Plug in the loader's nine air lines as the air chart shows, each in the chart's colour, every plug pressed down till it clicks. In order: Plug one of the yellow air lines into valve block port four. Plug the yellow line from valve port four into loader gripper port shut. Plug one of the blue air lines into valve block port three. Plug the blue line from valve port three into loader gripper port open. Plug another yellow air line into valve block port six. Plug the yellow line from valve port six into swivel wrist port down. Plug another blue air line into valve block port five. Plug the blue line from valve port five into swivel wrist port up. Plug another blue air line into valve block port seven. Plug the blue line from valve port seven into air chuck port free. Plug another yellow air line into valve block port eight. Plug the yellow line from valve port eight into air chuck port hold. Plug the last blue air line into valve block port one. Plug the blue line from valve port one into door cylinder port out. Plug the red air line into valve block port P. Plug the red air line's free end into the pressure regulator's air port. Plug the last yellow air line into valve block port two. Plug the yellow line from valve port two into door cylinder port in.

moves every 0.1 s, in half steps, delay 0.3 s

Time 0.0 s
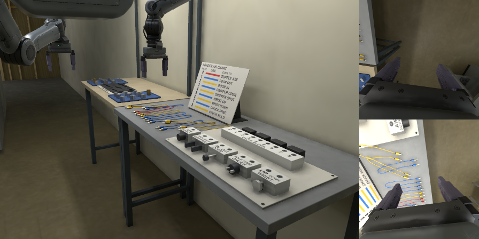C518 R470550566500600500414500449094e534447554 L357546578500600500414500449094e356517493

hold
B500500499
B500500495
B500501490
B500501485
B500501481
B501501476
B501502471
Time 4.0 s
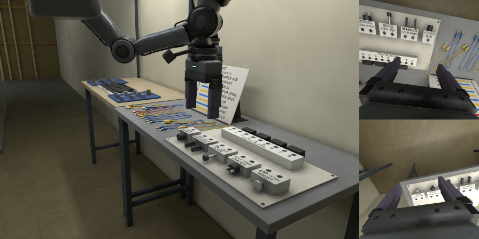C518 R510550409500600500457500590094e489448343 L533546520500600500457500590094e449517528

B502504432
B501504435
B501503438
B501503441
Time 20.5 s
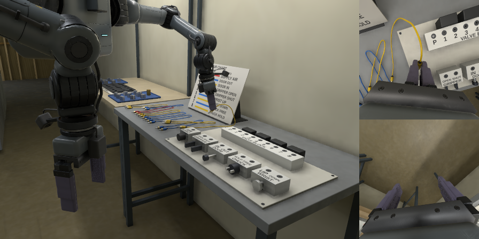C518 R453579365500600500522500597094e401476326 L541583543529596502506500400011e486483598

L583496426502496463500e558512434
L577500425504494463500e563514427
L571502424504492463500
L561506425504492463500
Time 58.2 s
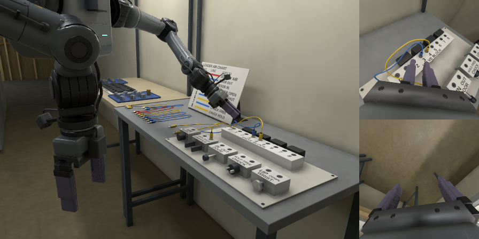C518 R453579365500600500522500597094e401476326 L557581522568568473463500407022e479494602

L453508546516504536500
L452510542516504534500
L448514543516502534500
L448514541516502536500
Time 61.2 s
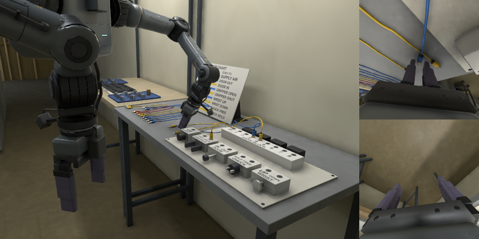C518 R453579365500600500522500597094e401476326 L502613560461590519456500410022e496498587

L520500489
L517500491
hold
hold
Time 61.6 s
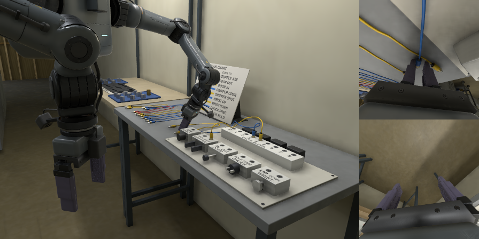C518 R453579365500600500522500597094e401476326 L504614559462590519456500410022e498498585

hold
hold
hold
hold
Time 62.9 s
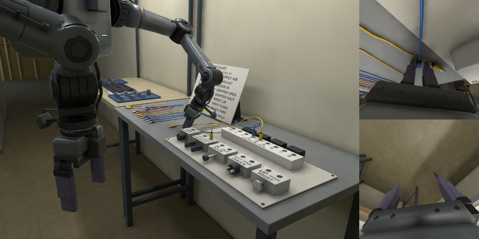C518 R453579365500600500522500597094e401476326 L506614558461590519456499410022e499499583

L500502498500500498500
hold
hold
L507476495497498492500
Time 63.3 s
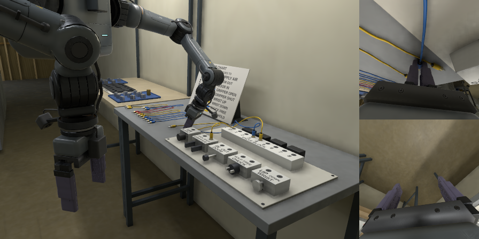C518 R453579365500600500522500597094e401476326 L507614558462590519456500410011e499499583

L515448491491496481500
L521428494488496476500
L525422494488494474500
L529424489487494472500
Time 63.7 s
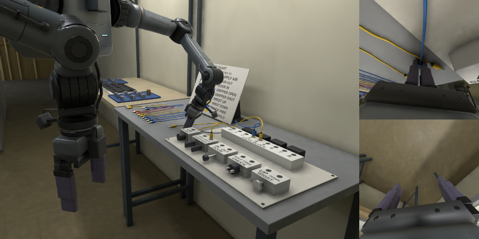C518 R453579364500600500522500597094e401476326 L508610557466593517457500410011e495495588

L529432489485496472500
L533442491485496470500
L539452492487496470500
L543466489487496468500
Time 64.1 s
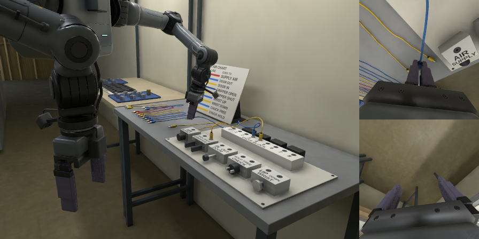C518 R453579365500600500522500597094e400476326 L514594556486599506460500408011e482487601

L545474489486496466500
L545480489487496468500
L548482486487498468500
L552482483486498466500
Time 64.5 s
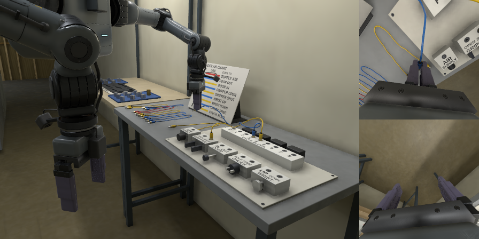C518 R453579365500600500522500597094e401476326 L523584553510599496463500407011e470485608

L550482484486500466500
L545484478486502466500
L542484473486502466500
L533486464486502466500
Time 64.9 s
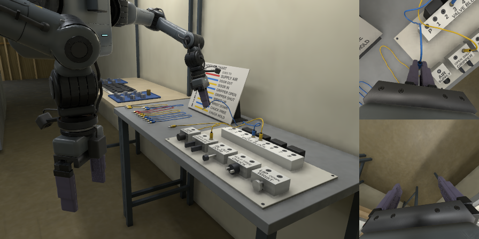C518 R453579365500600500522500597094e401476326 L533580550535593487465500406011e463485611

L521488458486504466500
L506492448484508466500
L492494437484510466500
L474502427485510468500
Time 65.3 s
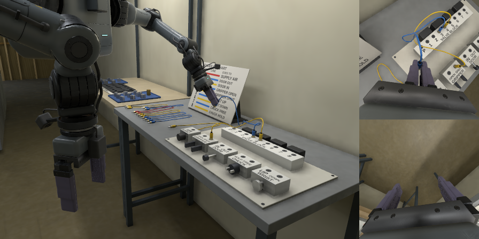C518 R453579365500600500522500597094e401476326 L542576544556580478463500407011e460485612

L461510421485510470500
L456526430488508474500
L458540442491508479500
L460552452491506483500
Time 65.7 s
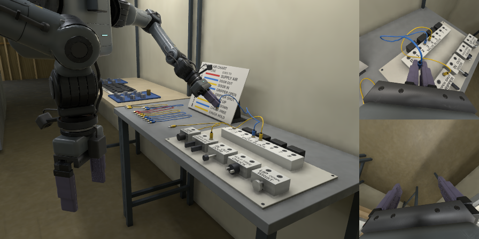C518 R453579365500600500522500597094e401476326 L539576530572561466457500410011e464490610

L463556457494506487500e536578460
L468552465494504491500e519572467
L475542472495502493500
L485522484
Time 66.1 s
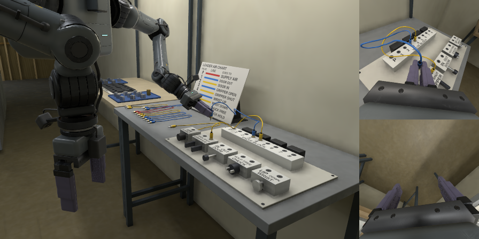C518 R453579365500600500522500597094e401476326 L530585518578547458453500412011e474504602

L495506495
hold
hold
hold
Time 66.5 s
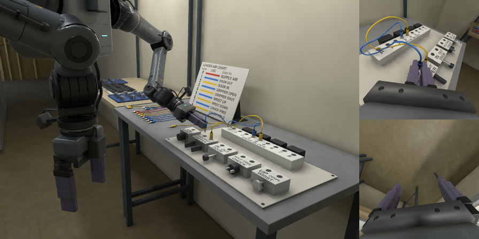C518 R453579365500600500522500597094e400476326 L526592513579543456451500413011e476512598

hold
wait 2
L502508500
L502514498
L502516498
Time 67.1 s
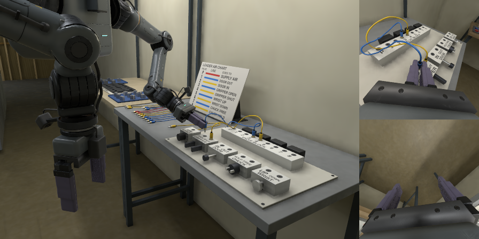C518 R453579365500600500522500597094e400477326 L526592513579543456451500413011e476512598

L500514500
L500514502
L498516502
L498518500502500500500
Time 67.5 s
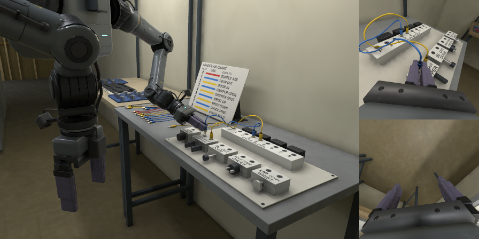C518 R453579365500600500522500597094e400476326 L526595512579543456451500413011e477514597

L498522500502500502500
L496528501
L496522503503500504500
L496522503
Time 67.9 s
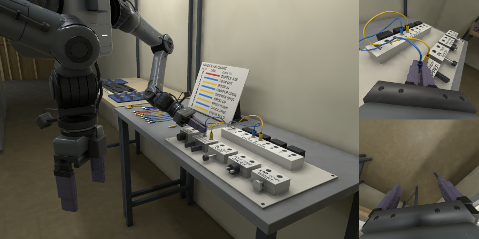C518 R453579365500600500522500597094e401476326 L526598513579542456451500413011e477516596

hold
hold
L498508500502500502500
L500502500502500500511
hold
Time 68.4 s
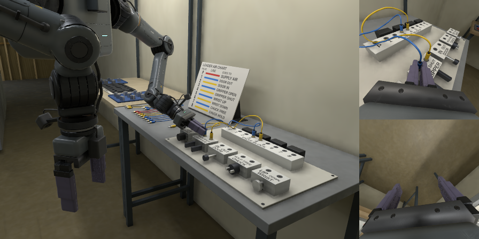C518 R453579365500600500522500597094e400476326 L526599513579542456451500413011e477517595

hold
hold
hold
L500500500
hold
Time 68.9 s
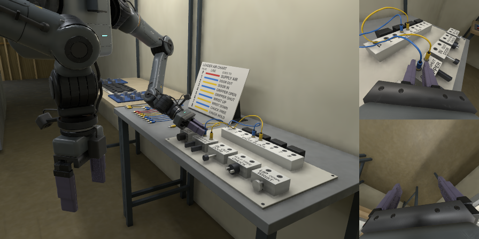C518 R453579365500600500522500597094e400477326 L526600513579542456451501413022e477517595

hold
L480488511
L459472525500500502500
L455456534503500506500
L467438534506498511500
L484426541509498519500
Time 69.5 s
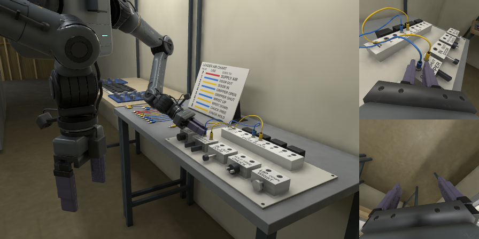C518 R453579365500600500522500597094e400477326 L523598514579543456451501413022e474515598

L498428551512496524500
L519456566514492526500
L537486575513488528500
L539504575513484530500
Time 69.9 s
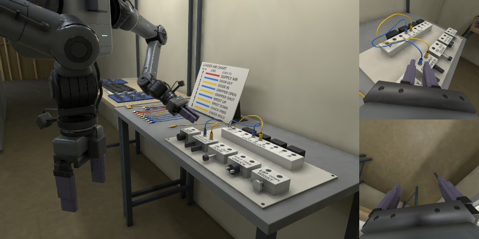C518 R453579365500600500522500597094e400477326 L517584523574553460453500412022e462495610

L527512566513480530500
L515516554511478531500
L509516545511478529500
L502516538509478529500
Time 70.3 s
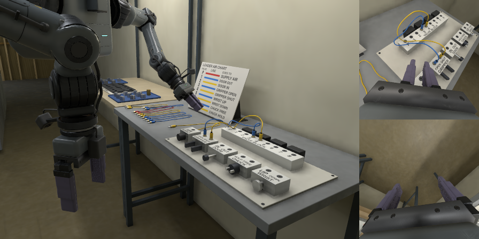C518 R453579365500600500522500597094e400477326 L524581538565572474462500407022e453484614

L495518529507478529500
L489518522507478531500
L485518519507478531500
L482518515505478530500
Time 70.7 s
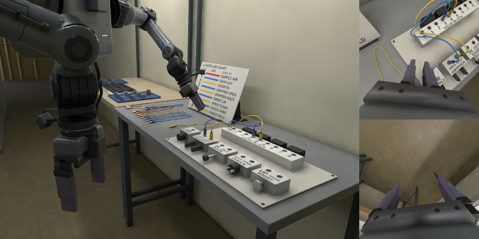C518 R453579365500600500522500597094e400476326 L525584548551585488478499402022e456484613

L480518511503478530500
L477518506501478532500
L474518502499480533500
L472518503499480531500
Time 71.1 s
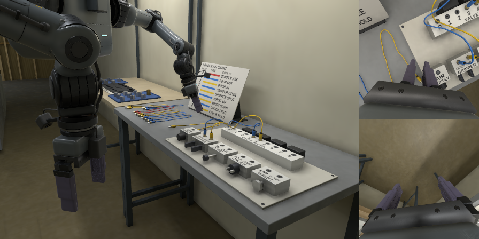C518 R453579365500600500522500597094e401476326 L522588552531595498495500400022e465488610

L472518503499480531500
L474518500497480531500
L473518498495480529500
L473518498494482527500e520502489
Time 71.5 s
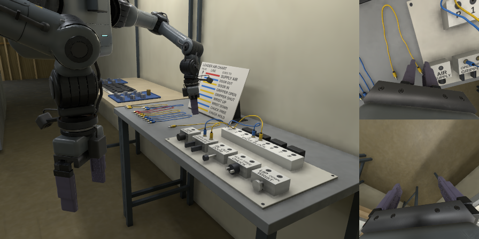C518 R453579365500600500522500597094e401476326 L516591553509600501511500401022e473490606

L473518498494482525500
L475518496494484523500
L471520495492484524500
L473520494492484524500
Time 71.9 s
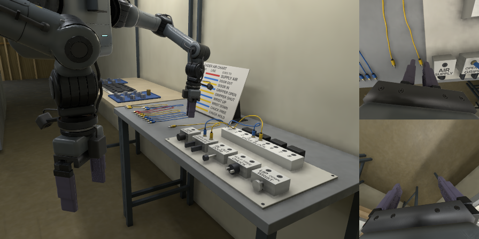C518 R453579365500600500522500597094e401476326 L510595553487599497526500403022e477492603

L475518496492484524500
L473518496490484524500
L473520494489484522500
L477518496491486518500
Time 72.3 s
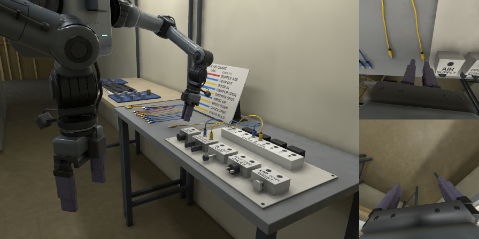C518 R453579365500600500522500597094e401476326 L504600552471595488538500407022e480495601

L484512499492490515500
L492506499495494509500
hold
L498500500
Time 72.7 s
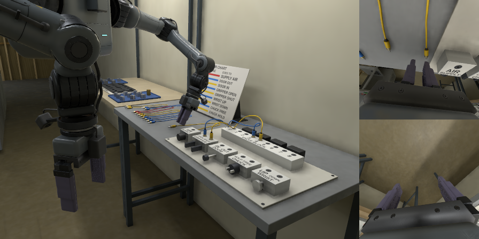C518 R453579365500600500522500597094e401476326 L499604551458588477548500412022e481497600

hold
hold
hold
hold
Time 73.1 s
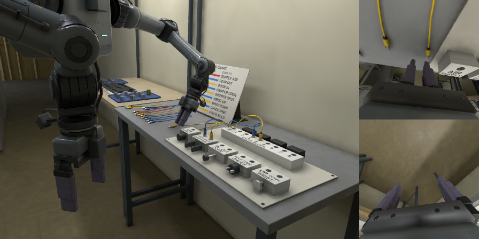C518 R453579365500600500522500597094e401476326 L498604551456587475550500413022e481497600

hold
L508506497500492500500
L515512491500482500500
L521514491500478500500
L521516491500478500500
L517520491500480500500
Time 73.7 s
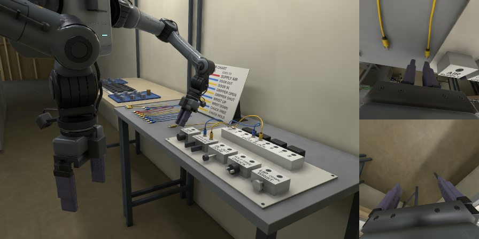C518 R453579365500600500522500597094e401476326 L500605550458587473555500417022e481498600

L513526494500484500500
L506530499
L502530500
L500518500500500498500
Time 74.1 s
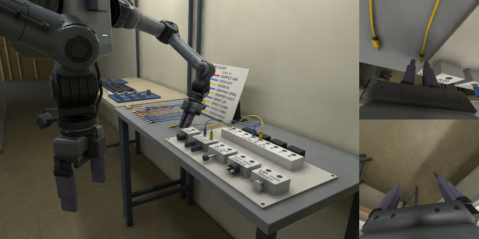C518 R453579365500600500522500597094e401476326 L504610548462586467567501425022e481500599

L500506500
hold
L500502500500500500478
hold
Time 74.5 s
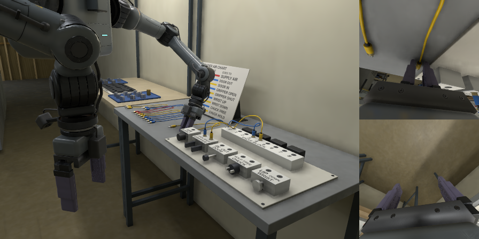C518 R453579365500600500522500597094e401476326 L504614548463587466567500426022e482502598

hold
hold
hold
hold
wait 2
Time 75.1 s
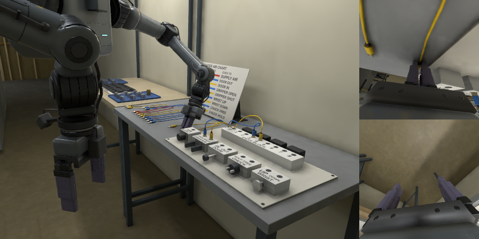C518 R453579365500600500522500597094e401476326 L504614548463587466567500426011e482502598

L501472492502504498500
L502440486502506498500
L503418483504508497500
L505408479503510495500
L506406473505510495500
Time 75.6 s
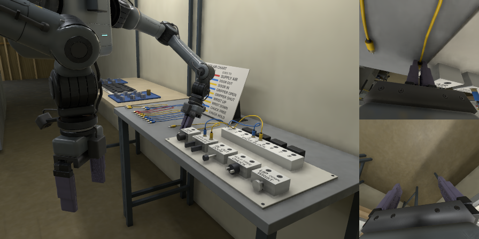C518 R453579365500600500522500597094e401476326 L504607547463587468566500425011e481499600

L509410468505512493500
L517416455508518489500e524478488
L521422442512522484500e542474475
L529436432513526480500e560466460
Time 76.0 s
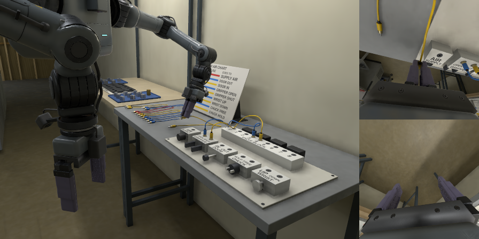C518 R453579365500600500522500597094e401476326 L506587541466590474560500420011e479493602

L533450432513526478500e565460451
Re502502500 L539462431512524476500e568454442
L546470432512522472500e565446437
L552480437511520470500e558448434
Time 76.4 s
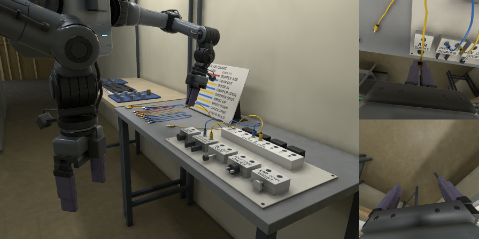C518 R453579365500600500522500597094e401476326 L512573527476596488544500410011e491486594

L557488440511516468500e552452431
L564494443511514466500e546466432
L568498446508512464500e538482435
L571502450508508462500e534492436
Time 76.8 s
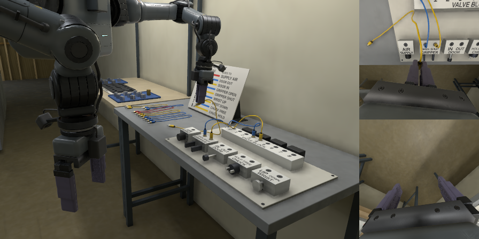C518 R453579365500600500523500597094e400477326 L523568514497600500530500405011e504475579

L575502453508506462500e531498432
L578504457508504462500e528504435
L581504460508500462500e525504431
L583506462508498462500
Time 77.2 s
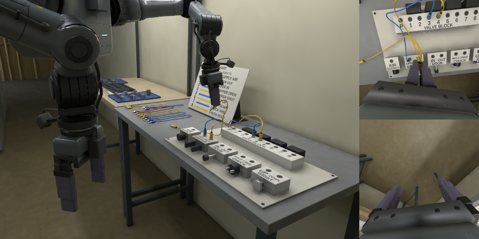C518 R453579365500600500522500597094e401476326 L539568503525597506523500403011e512472564

L586506466508498462500
L584508470508496462500
L587510472510492462500
L587510474510492462500
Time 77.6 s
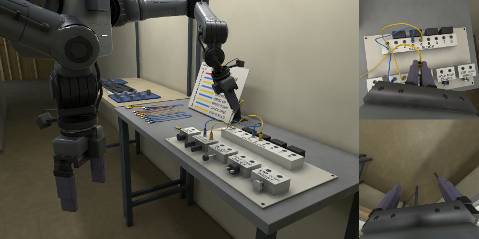C518 R453579365500600500522500597094e400477326 L557569494550586512523500403011e517474549

L585514476510492464500
L580530481509492468500
L568548483508492472500
L551566490507494479500
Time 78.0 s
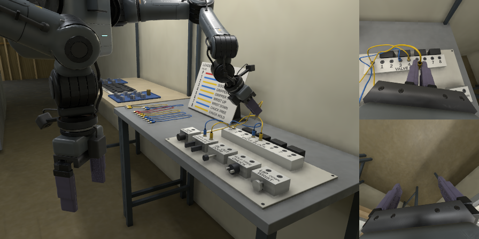C518 R453579365500600500522500597094e400477326 L577571488571567522529500404011e520480532

L534576495506496485500
L524570498502496489500e483572470
L516558499501498494500e485558484
L509536503501498496500e491534493
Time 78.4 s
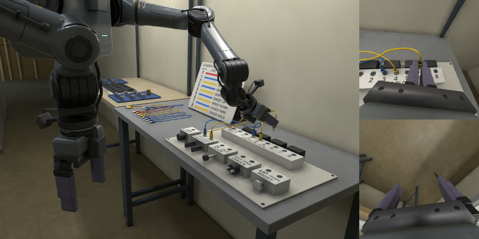C518 R453579365500600500522500597094e400477326 L589584485580553529534500406011e518494518

hold
hold
hold
hold
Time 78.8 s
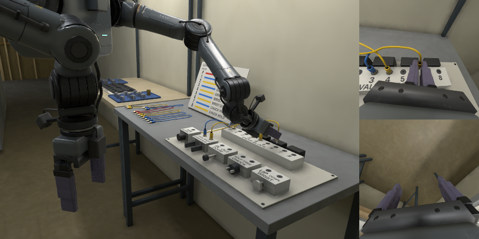C518 R453579365500600500522500597094e401476326 L591592485581550530535500406011e516503516

hold
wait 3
L500508502
L501516504
L500518502
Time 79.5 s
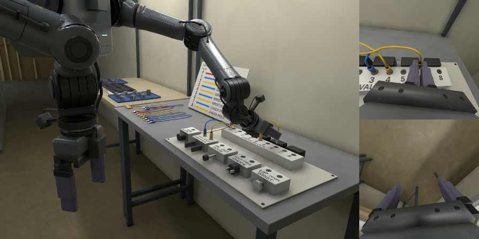C518 R453579365500600500522500597094e401476326 L591592485581550530535500406011e516503516

L500516502
L500516500
L498516500500502502500
L496520501
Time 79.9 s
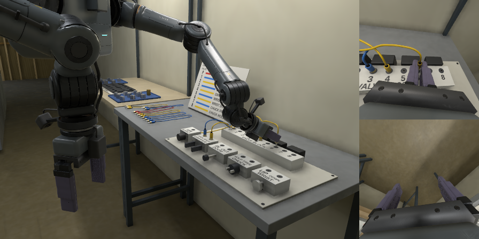C518 R453579365500600500522500597094e401476326 L591595486581550530535500406011e515505515

L492524501501500504500
L490528502501500506500
L488532502
L488528502499500506500
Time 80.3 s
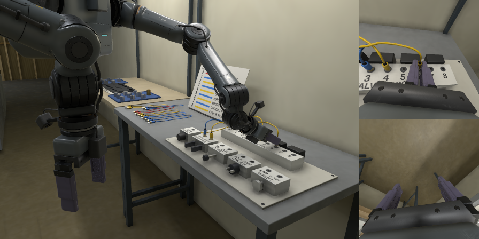C518 R453579365500600500522500597094e401476326 L591598485581550530535500406011e514507514

hold
hold
L494514501499500504500
L498504500500500502511
L500502502500500500500
